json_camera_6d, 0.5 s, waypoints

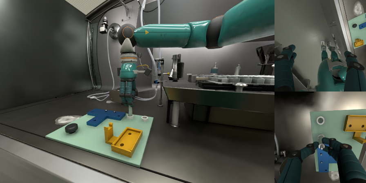R -28 42 362, 1 98 21, -29 21 -93, 5, tips 0 -11 145, 12 12 146, -12 10 146. L -338 -149 -54, 0 98 21, 71 -15 69, 126, tips 0 75 145, 12 -74 147, -12 -74 147. Base. Head -45 12. Camera 1091, 0 -98 -21
{"right": {"position": [-0.028, 0.042, 0.362], "rotation": [0.957, 0.047, -0.285, -0.289, 0.206, -0.935], "gripper": 0.005, "thumb": [0.000, -0.011, 0.145], "index": [0.012, 0.012, 0.146], "middle": [-0.012, 0.010, 0.146]}, "left": {"position": [-0.338, -0.149, -0.054], "rotation": [-0.706, -0.149, 0.692, 0.708, -0.146, 0.691], "gripper": 0.126, "thumb": [0.000, 0.075, 0.145], "index": [0.012, -0.074, 0.147], "middle": [-0.012, -0.074, 0.147]}, "base": [0.000, 0.000, 0.000], "head": [-0.785, 0.208]}

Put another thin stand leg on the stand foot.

{"right": {"position": [-0.006, -0.059, 0.332], "rotation": [0.957, 0.048, -0.286, -0.289, 0.207, -0.935], "gripper": 0.000, "thumb": [0.000, -0.003, 0.141], "index": [0.012, 0.006, 0.144], "middle": [-0.012, 0.004, 0.143]}, "left": {"position": [-0.338, -0.149, -0.055], "rotation": [-0.706, -0.149, 0.692, 0.708, -0.146, 0.691], "gripper": 0.126, "thumb": [0.000, 0.075, 0.145], "index": [0.012, -0.074, 0.147], "middle": [-0.012, -0.074, 0.147]}, "base": [0.000, 0.000, 0.000], "head": [-0.785, 0.208]}
